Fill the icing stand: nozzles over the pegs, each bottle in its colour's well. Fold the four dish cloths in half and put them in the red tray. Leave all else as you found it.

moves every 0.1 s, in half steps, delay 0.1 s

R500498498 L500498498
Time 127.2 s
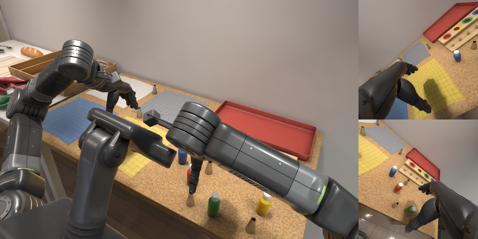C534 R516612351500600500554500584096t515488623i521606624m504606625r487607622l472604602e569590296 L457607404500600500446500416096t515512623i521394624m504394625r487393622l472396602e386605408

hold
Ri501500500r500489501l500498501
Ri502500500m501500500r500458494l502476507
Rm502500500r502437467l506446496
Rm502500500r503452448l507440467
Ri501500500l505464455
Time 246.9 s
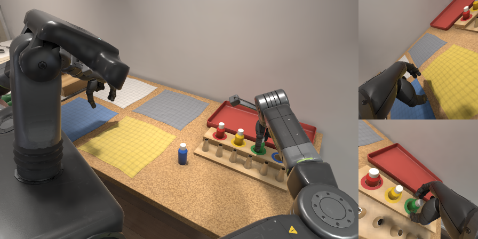C534 R568632405500600499551501586047t515515625i524578626m506578626r490540566l478539560e556592305 L434615436499600500436500423055t515488624i524418625m507417625r490460566l478460559e346599414

R498448498500498500500
R492442497500496500500
R475446494500494500500
R457454491500492500500
R435470489502488500500
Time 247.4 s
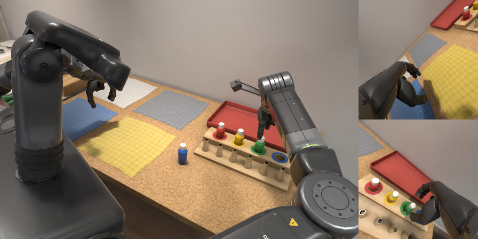C534 R566619405500600499549501587047t515515625i524578626m506578626r490540566l478539560e555586306 L434615436499600500436500423055t515488624i524418625m507417625r490460566l478460559e347599414

R419486487502486500500e502488490
R407498485500484500500
R403500484500484500500
R403500486500484500500
R403500486500484500500
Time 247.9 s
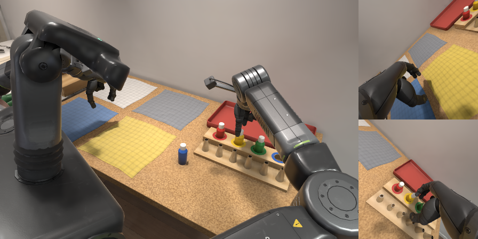C534 R545616402501600500538500593047t515515625i524578626m506578626r490540566l478539560e555583304 L433615436499600500436500423055t515488624i524418625m507417625r490460566l478460559e347599414

R403500484500484500500e491488515
R403500484500484502500
R403500484500488502500
R407502487500490502500
R415514486500492500500
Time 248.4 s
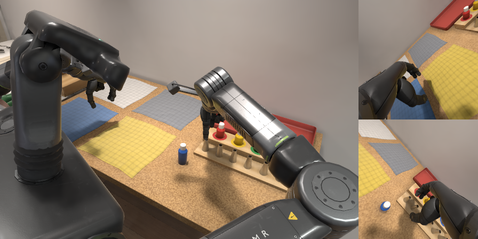C534 R520616399500600500525499597047t515515625i524578626m506578626r490540566l478539560e554582307 L433615436499600500436500423055t515488624i524418625m507417625r490460566l478460559e347599414

R429526488
R455542491
R479554494e498522512
R494556497e501522504
R498550498
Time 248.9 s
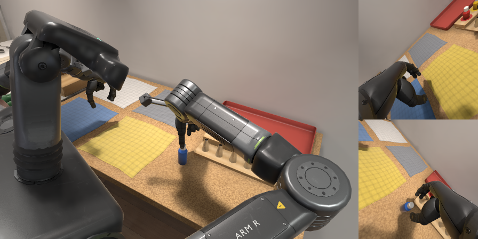C534 R505625397501600500522500598047t515515625i524578626m506578626r490540566l478539560e551584313 L433615436499600500436500423055t515488624i524418625m507417625r490460566l478460559e347599414

R500540498
R500532498
R500524498
R501518496
hold
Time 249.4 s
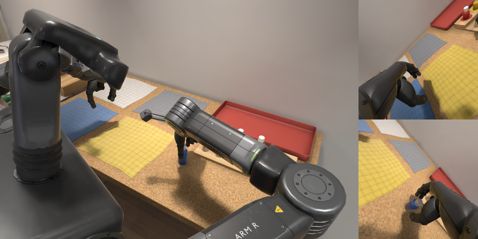C534 R504635397500600500522500598047t515515625i524578626m506578626r490540566l478539560e552589313 L434615436499600500436500423055t515488624i524418625m507417625r490460566l478460559e346599414

hold
hold
Rt500506500i500494500m500494500
hold
Rt500506500i500494500m500494500
Rt500505500i500493500m500494500
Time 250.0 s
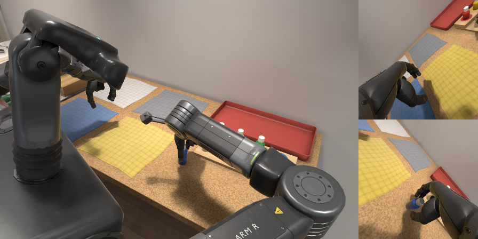C534 R504637397500600500522500598039t515520625i524574626m506573626r490540566l478539560e552590313 L434615436499600500436500423055t515488624i524418625m507417625r490460566l478460559e346599414

R498498498t500505500i500493500m500494500
Rt500505500i500493500m500494500
Rt500506500i500493500m500494500
R500498498t500501499i500498499m500494499
Rt500505499i499496499m500498499
